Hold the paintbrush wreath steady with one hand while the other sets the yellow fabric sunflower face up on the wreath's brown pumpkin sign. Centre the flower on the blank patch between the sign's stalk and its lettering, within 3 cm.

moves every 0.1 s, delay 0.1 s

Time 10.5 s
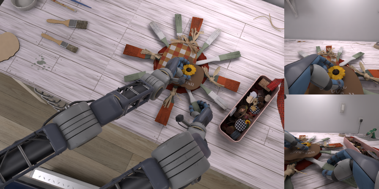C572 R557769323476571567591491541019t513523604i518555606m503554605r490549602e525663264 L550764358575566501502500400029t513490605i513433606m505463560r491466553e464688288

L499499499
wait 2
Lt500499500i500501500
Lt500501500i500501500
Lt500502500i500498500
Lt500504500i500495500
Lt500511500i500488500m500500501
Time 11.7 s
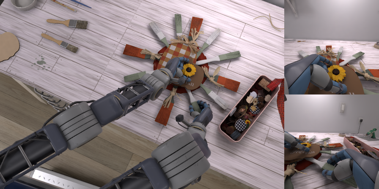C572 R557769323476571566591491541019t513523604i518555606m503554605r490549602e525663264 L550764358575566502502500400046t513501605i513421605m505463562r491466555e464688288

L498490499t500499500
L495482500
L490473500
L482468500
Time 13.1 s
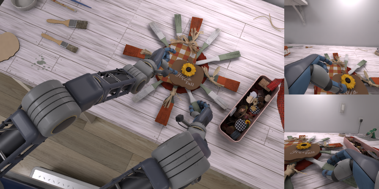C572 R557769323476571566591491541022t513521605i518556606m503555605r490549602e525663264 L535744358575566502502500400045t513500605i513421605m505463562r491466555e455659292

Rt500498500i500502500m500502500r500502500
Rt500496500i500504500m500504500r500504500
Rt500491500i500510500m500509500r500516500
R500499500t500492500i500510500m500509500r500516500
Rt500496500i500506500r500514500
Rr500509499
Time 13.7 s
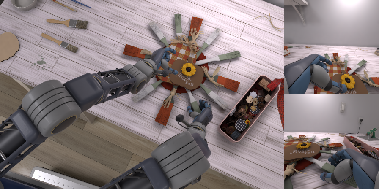C572 R557769323476571566591492541038t513514605i518565606m503563605r490563602e525663264 L535744358575566502502500400045t513500605i513421605m505463562r491466555e455659292

Ri500499500r500502500
Rr500499500
R499495499
R500489498
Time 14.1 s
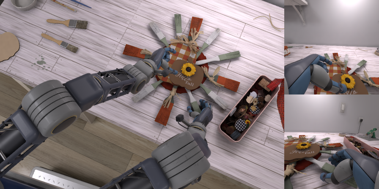C572 R557768323476571566591491541038t513514605i518565606m503565605r490566602e525663264 L535744358575566502502500400045t513500605i513421605m505463562r491466555e455659292

R502481493
R504472485
R506471479
R507477478
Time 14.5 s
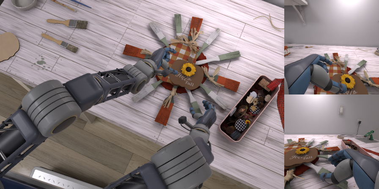C572 R559758318476571566591491541038t513514605i518565606m503565605r490566602e524653258 L535744358575566502502500400045t513500605i513421605m505463562r491466555e455659292

R505486483
R502494492
hold
hold
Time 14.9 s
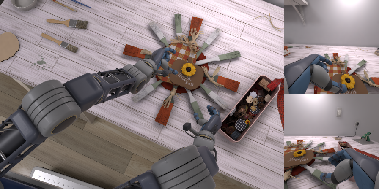C572 R560755313476571566591492541038t513514605i518565606m503565605r490566602e525650255 L535744358575566502502500400045t513500605i513421605m505463562r491466555e455659292

hold
hold
hold
hold
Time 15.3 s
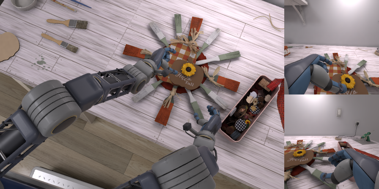C572 R560755313476571566591492541038t513514605i518565606m503565605r490566602e525650255 L535744358575566502502500400045t513500605i513421605m505463562r491466555e455659292

R499498499
hold
hold
hold
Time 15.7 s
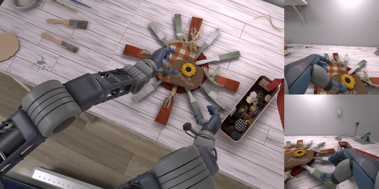C572 R560755313476571566591492541038t513514605i518565606m503565605r490566602e525650255 L535744358575566502502500400045t513500605i513421605m505463562r491466555e455659292

done
